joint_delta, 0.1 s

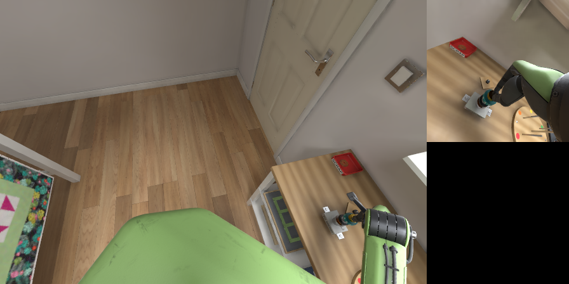R joints -7 29 114 -82 54, 429 -354 145, 1 0 -100, 72 -69 1, 1, tips 14 35 124, 16 57 126, 7 45 63, -11 44 56. Torso joints 870. Base. Camera 106 36 789, 44 26 -86, 51 -86 0

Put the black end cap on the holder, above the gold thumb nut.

R500499487509499499t509539478i509460475m500500500r500500500 B500500500
